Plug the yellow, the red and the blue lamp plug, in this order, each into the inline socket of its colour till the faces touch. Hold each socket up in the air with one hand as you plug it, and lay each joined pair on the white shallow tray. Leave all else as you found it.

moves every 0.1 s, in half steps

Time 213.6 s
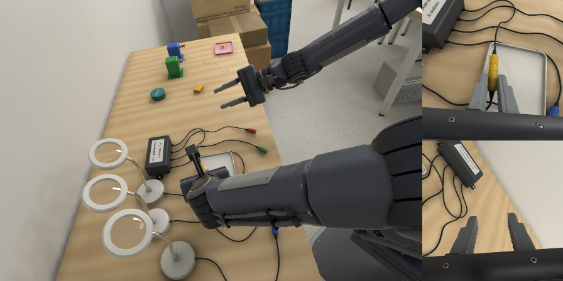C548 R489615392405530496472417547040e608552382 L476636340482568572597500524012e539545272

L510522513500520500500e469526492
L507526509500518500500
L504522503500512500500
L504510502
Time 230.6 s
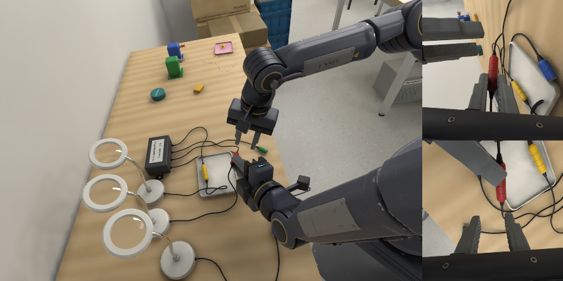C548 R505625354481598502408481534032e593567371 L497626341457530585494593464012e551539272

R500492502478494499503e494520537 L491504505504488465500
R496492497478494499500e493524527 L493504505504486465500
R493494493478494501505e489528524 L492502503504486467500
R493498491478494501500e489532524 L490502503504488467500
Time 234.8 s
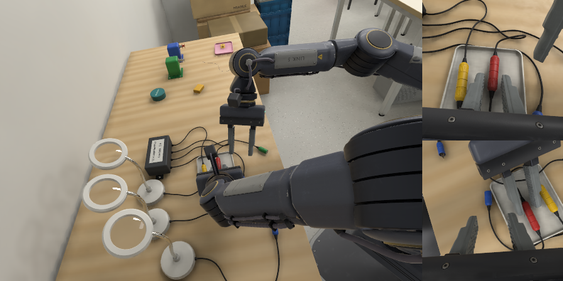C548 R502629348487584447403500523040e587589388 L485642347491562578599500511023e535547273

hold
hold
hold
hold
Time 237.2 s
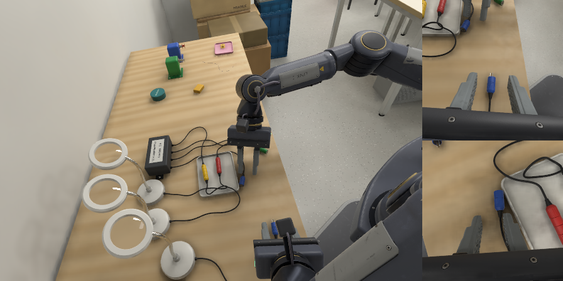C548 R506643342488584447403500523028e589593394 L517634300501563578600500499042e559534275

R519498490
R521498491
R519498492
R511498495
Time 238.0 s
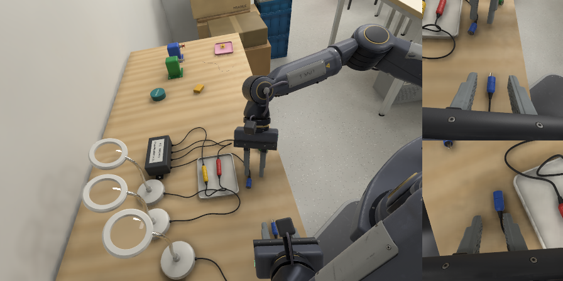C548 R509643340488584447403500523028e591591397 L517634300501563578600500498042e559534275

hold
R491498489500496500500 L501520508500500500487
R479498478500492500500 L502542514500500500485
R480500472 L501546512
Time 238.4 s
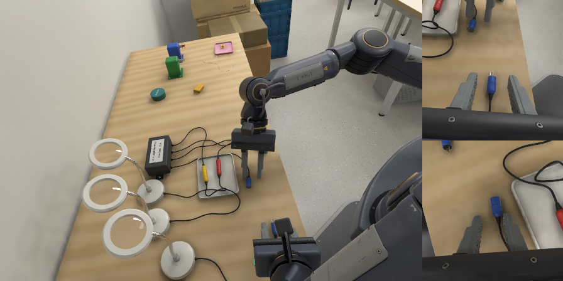C548 R507643338489584447402500520028e588592393 L517638302502563578600499498037e556536273

R491502477 L503532506
R498500486500498502500 L504516502
hold
hold
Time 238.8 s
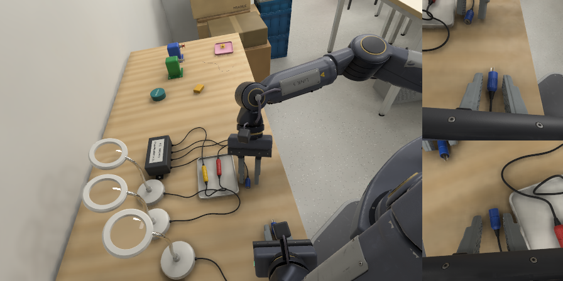C548 R505644335490584447402500519028e586593389 L517643303502563578600499498027e552538272

R502498502500500500472 L502498500500500502473
hold
hold
hold
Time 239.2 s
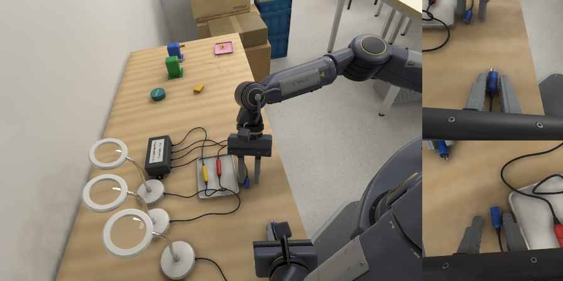C548 R505644335490584447402500519028e586593389 L517643303501563578600500498013e553538272

hold
hold
hold
hold
R504492500 L500484502
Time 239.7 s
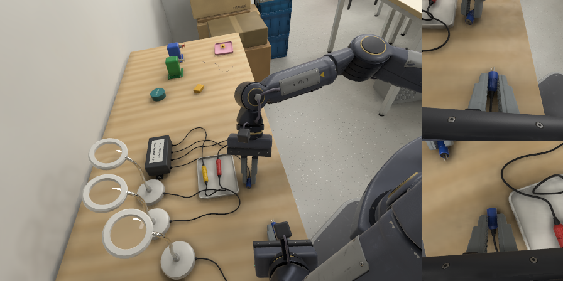C548 R505644335490584447402500519012e586593389 L517643303501563578600500498012e553538272

R504484500498502500500 L498468504500504504500
R502478500496504497500 L495460509504510514500
R502476500491508493500 L492460513507516523500
R502476498489512491500 L486466516508520529500
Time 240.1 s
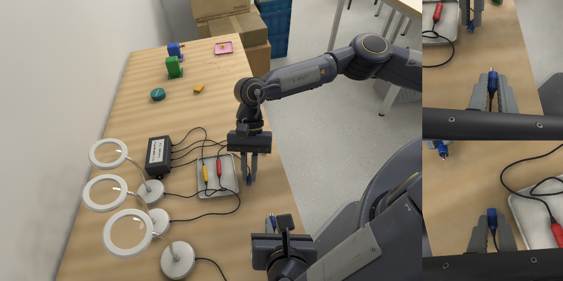C548 R506640335490583444402503521012e587593389 L516636304501561579599509492012e557536274

R502476500485514490500 L484470518510522533500
R504478502484516488500e499518512 L484476520510522533500
R504480502484516486500 L483478522510520533500
R502480502484514486500 L483482522510520531500
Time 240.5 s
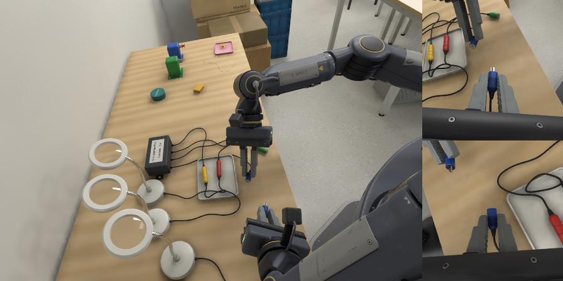C548 R506636335491577437406514531012e587595392 L512631308500556583592533478012e557535274

R502480504482514486500 L481484523510520531500
R503482506482516488500e504520518 L481486525508522531500
R503482508484516488500e504522518 L483486526508520533500
R503484510484516488500 L483488524510520533500e484510486
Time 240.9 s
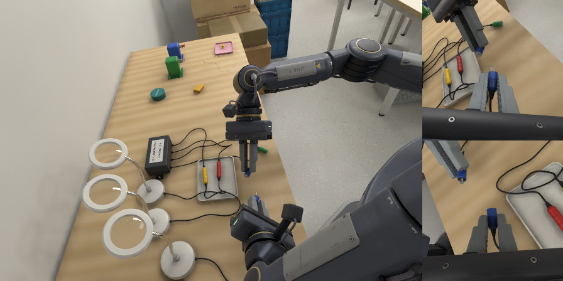C548 R506632336491570429412528539012e588598395 L507628314500551586577555468012e555537273

R503486510484516488500 L481492525510520531500
R503490512482514488500e506524519 L481492523508520531500
R502492516482514488500e504528518 L481492525508522531500
R502496516484516488500 L481492526508522531500
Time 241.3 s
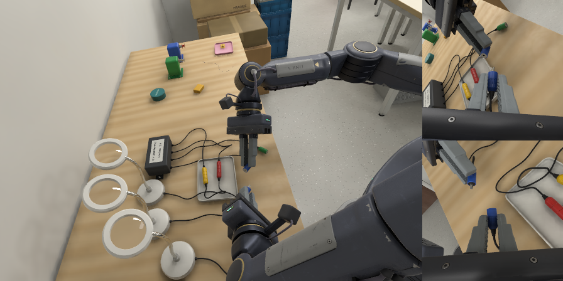C548 R506630339488562422420541544012e589602399 L502627319503545589556573461012e551539271

R502496514484516486500 L481492526510520531500
R502496514484516486500 L483492526510520533500
R498496514484514488500 L483494526510520533500
R493494511487514490500 L483494526508520533500
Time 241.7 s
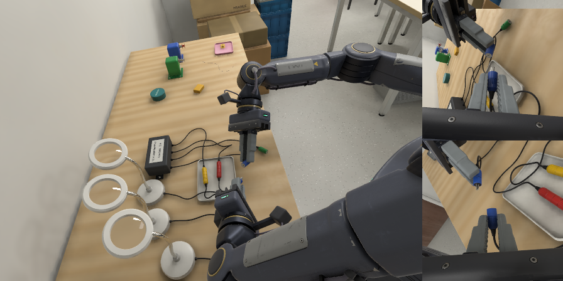C548 R505629342485554417430554548012e591605403 L498626324507540591531586460012e546542269

R491492505489510491500 L485494526508520531500
R490492499493506495500 L487494528508520529500
R491494495496504498500 L490496531507518527500
R495496495 L496498533507514521500
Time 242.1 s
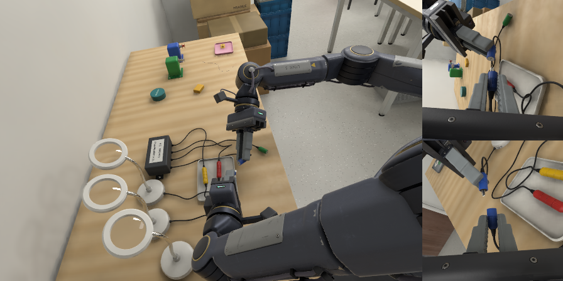C548 R502628342483550415436560548012e590606402 L495625331511537592506592462012e541545268

L501500528503508512500
L504500516
L505498505500500502500
R504498500
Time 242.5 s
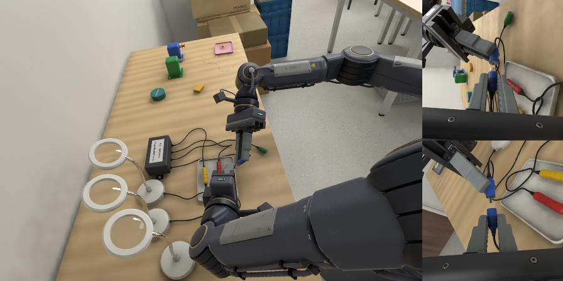C548 R502628342482550415436560548012e590607402 L495625335513536592500593463012e540546268

hold
hold
L504498502500502500500
L506500503
L507500505
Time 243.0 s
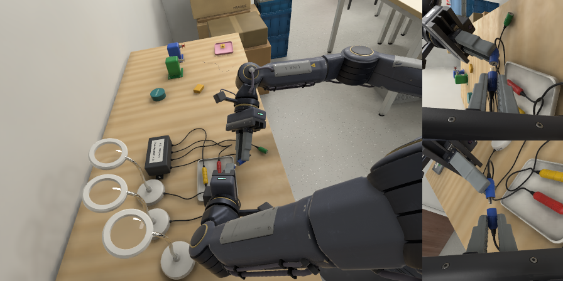C548 R502628342482550415436560548012e590607402 L495625335513536592499593463012e539546268

L507500505
L508498503
R502498498 L508500503
R502496496 L511500505
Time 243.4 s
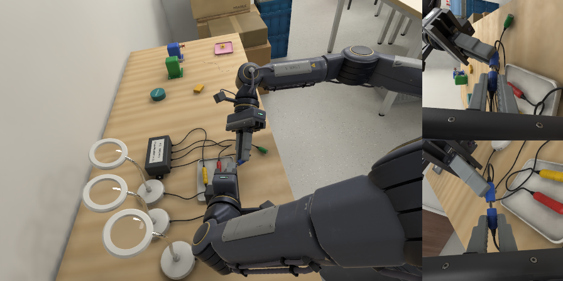C548 R502628342482550415436559548012e590607402 L496626336513537592499593463012e540546268

L511500507500502500500
R502496496
L507500505
hold
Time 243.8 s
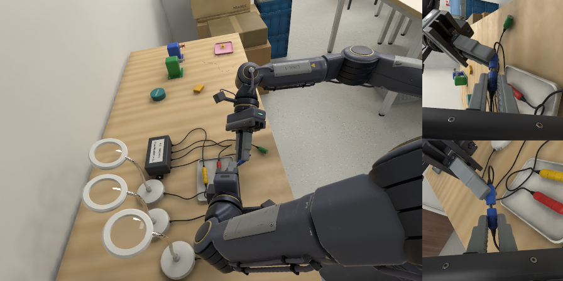C548 R502628342483550415436560548012e590606401 L496626336514537592499593463012e540546268

hold
R499496492 L511500507
R497494490496502502500 L515500510500502500500
L518502512500504498500
R497492488 L520502516
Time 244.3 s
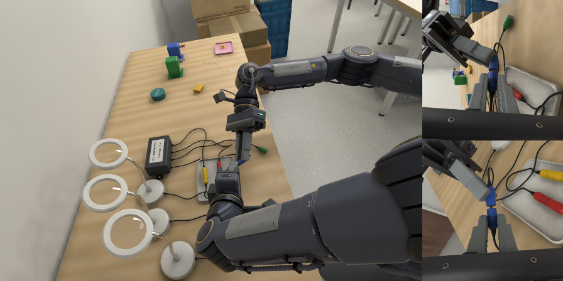C548 R502628342482549415436560548012e590607401 L497626337513537592499593463012e540546269

L520502514
L518502512
R497494488
L515502510
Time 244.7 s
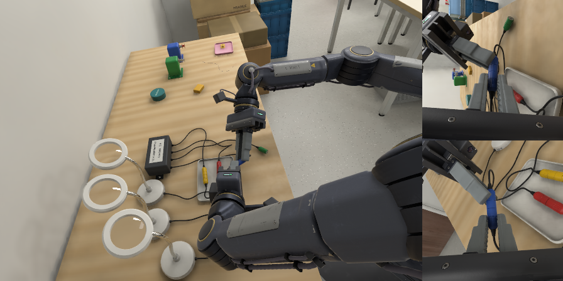C548 R502628342482550415436560548012e590606401 L498626337513537592499593463012e540545269

R497496492 L511500507
R500496496498500502500 L506498503500504500500
R502498500500500500500 L502498502500502500500
R504500502 L500498498500500502500
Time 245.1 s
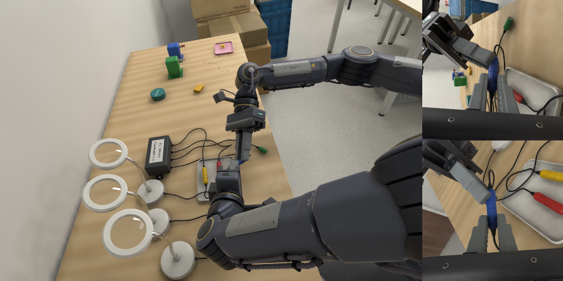C548 R502628342482549415436560548012e590607401 L497626337514537592499593463012e540546269

R506500503502500500500 L500498496
L500498496500498500500
hold
hold
R502498500500500500500
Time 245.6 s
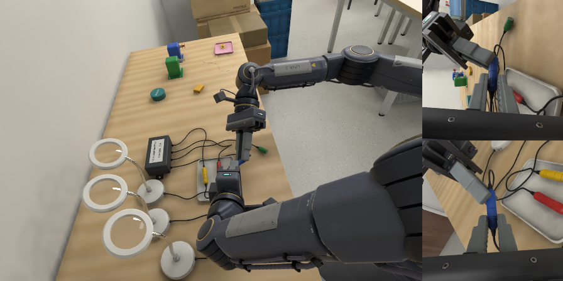C548 R502628342482550415436560548012e590606402 L498626337514537592499593463012e540546269

hold
R504498500
hold
R502498500
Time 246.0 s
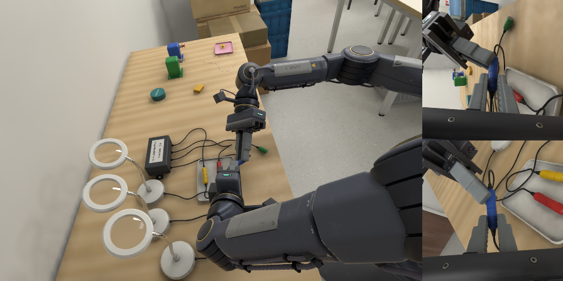C548 R502628342482550415436560549012e590606402 L497626337513537592499593463012e540546269

R502498500
hold
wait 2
R502498500
hold
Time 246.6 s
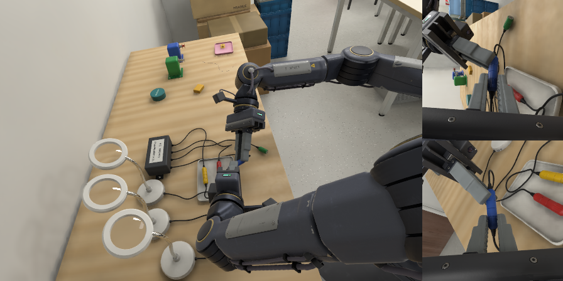C548 R502628342482550415436560548012e590606401 L497626337513537592499593463012e540546269

hold
R504498500
R504498500500500500520
hold
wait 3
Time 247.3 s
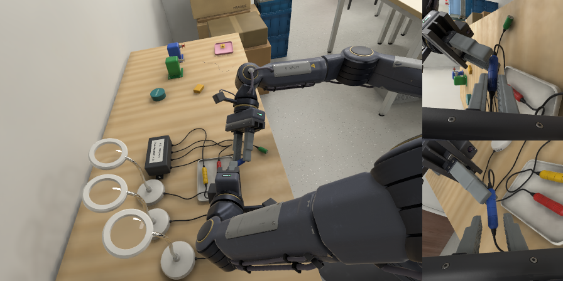C548 R502628342482550415436560548032e590606401 L497626337513537592499593463012e540546269

hold
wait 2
R507496507
R510494519
R510488531e505506509 L500498500500498496500
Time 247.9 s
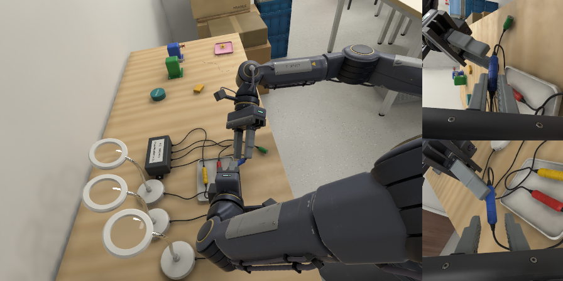C548 R503627344482550415436560548032e591606402 L497626337513537592499593463012e540546269

R509480537e507504507 L496500498499494492500
R508478547504504502500e514494516 L494502497496488482500
R505476556507508505505 L495504495493484477500
R506474562505512507500 L496504497490480471500
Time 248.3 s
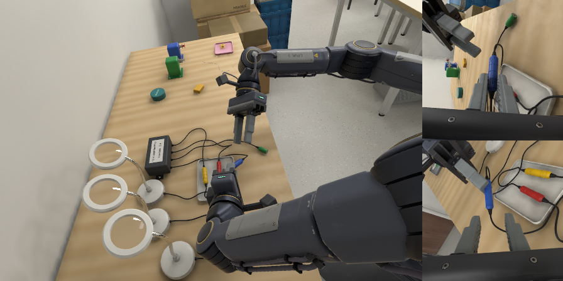C548 R503623355478551417437557552032e593605406 L495627336510539592516590460012e540546269

R505476560505512505508 L496504497492480469500
R504478562505512505500 L496502497492480469500
R501478560507510505509 L496504497492480471500
R503480554505510505500 L496504497490480471500
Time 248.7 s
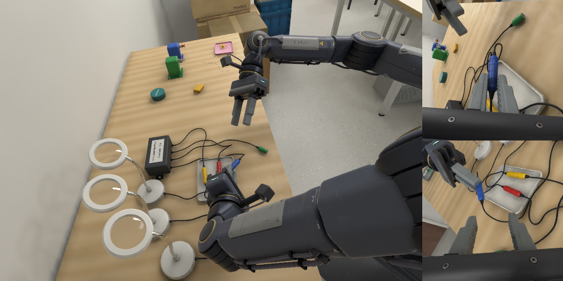C548 R503618368469554421439552560042e598602412 L494628336505542590542581459012e541544270

R504484546504508503500 L494504497490480469500
R504488534 L496504497492478469500
R502492518500502502500 L496504497492478471500
R501496506 L496504497492480471500
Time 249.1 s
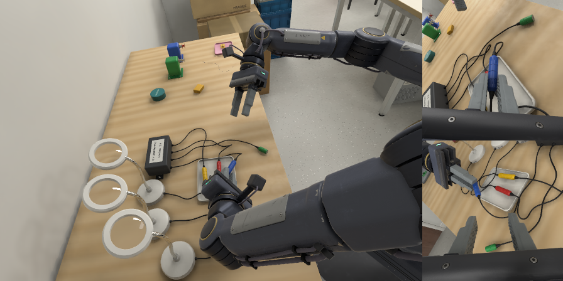C548 R503617374465554423440551562042e600601414 L492630335502547588565566463012e543543271

L496506497490480469500
R504498500 L498506496490480469500
R504498500 L498506496492480471500
L498506496492480471500
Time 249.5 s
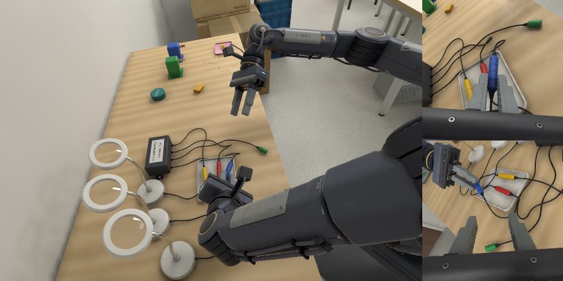C548 R503617374465554423440551562042e601601414 L491631334500552585583547471012e543543272

L498506496492480471500
L500506496490480471500
L500506496490480469500
L500506498492480469500
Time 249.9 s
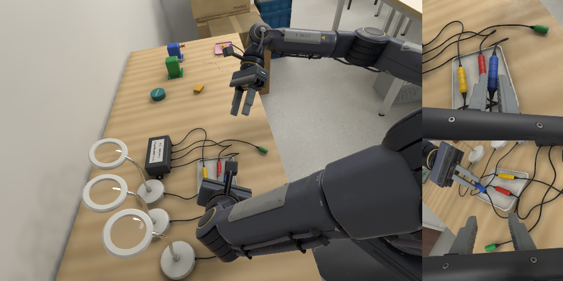C548 R503617374465554423440551562042e601601414 L490633333501557582595525482012e543542273

L500508498492480469500
L502508498492480471500
L502506498493482473500
L502508498494486481500
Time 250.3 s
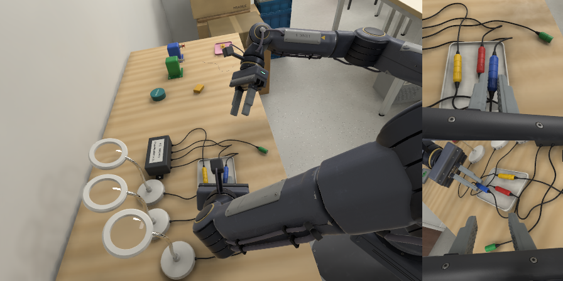C548 R503617374465554423440551562042e601601414 L490635333502561579600504494012e543542274

L500510498497492488500
hold
L502500500
hold
hold
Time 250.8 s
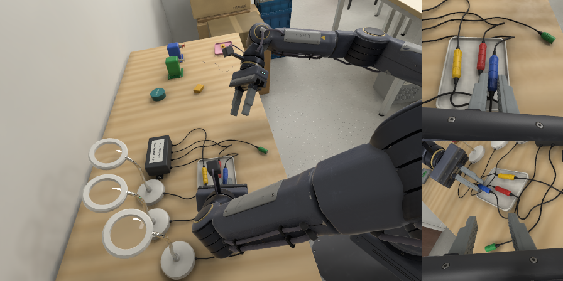C548 R503617374465554423440551562042e601601414 L490636333503562578600500497012e542543274

L505506505
L505514509
L505520509
L505522505
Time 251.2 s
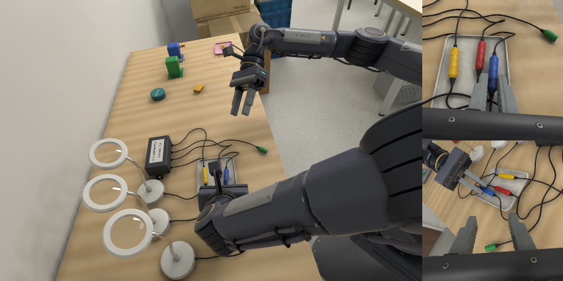C548 R503617374465554423440551562042e601601414 L490640334503562578600500496012e540544274

L504516503
L502508500
L502502500
hold
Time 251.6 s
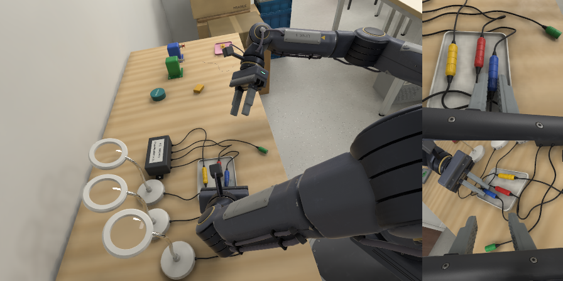C548 R503617374465554423440551562042e601601414 L491642335503562578600500496012e538545274

hold
hold
L502498500500500500511
hold
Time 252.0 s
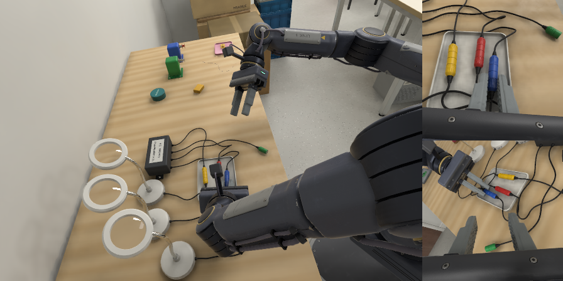C548 R503617374465554423440551562042e601601414 L491642335503562578600500497012e538545274

hold
hold
hold
hold
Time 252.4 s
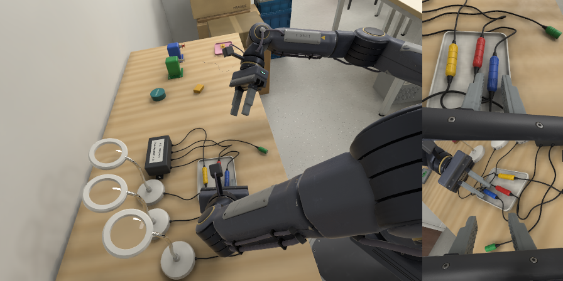C548 R503617374465554423440551562042e601601414 L491642335503562578600500496023e538545274

hold
hold
hold
L503484496
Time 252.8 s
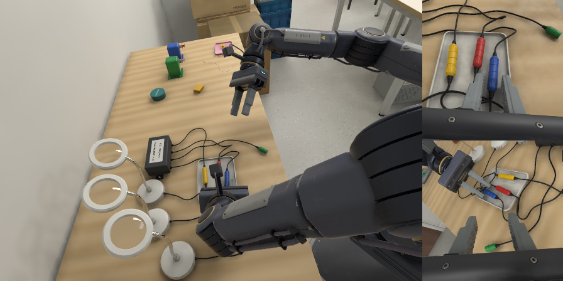C548 R503617374465554423440551562042e601601414 L491642335503562578600500496023e538545274

L505468489500498500500
L511444472500496502500
L517430458501492506507
L525424441499490510500
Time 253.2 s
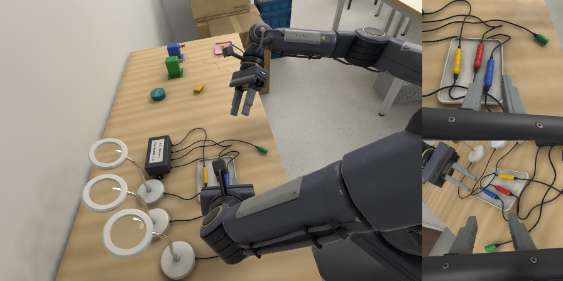C548 R503617374465554423440551562042e601601414 L493630328497562578600503501023e548539275

L532432430499488510516
L533444425501488510500
L533452425501488510512
L527466442501492506500
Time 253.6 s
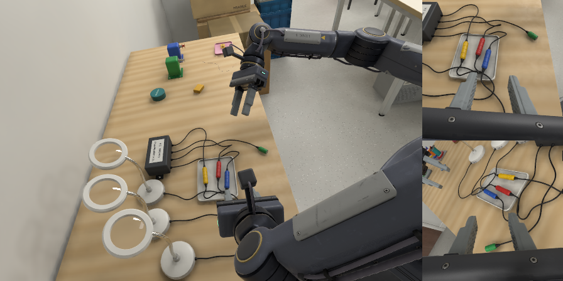C548 R503617374465554423440551562042e600601414 L499619313486562577599511510042e566532278

L520478463
L512490482500500500500
L505496493
hold
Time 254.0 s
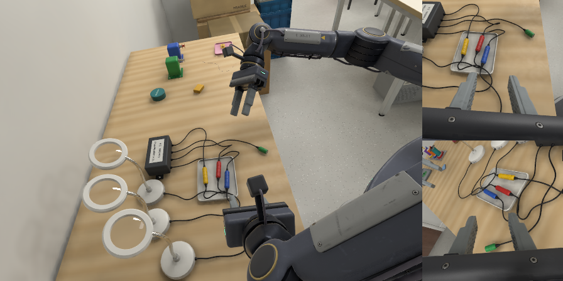C548 R503617374465554423440551562042e600601414 L501617309485561577599511510042e569531279

hold
hold
hold
hold
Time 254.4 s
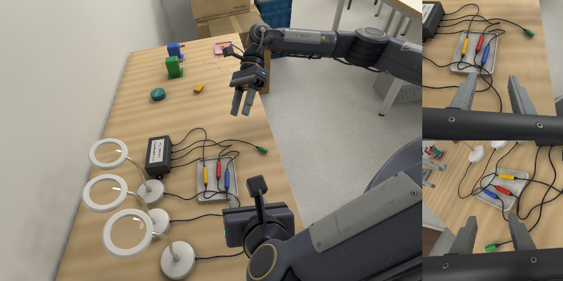C548 R503617374465554423440551562042e600601414 L501617309485561577599511510042e569531279

hold
hold
hold
hold
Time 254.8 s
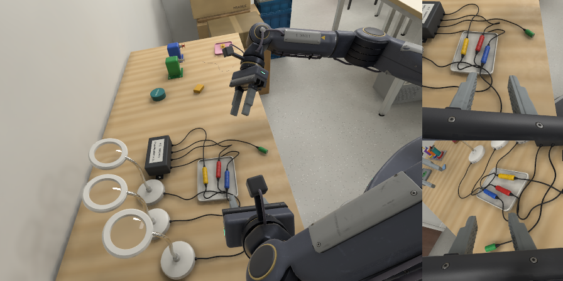C548 R503617374465554423440551562042e600601414 L501617309485561577599511510042e569531279

done
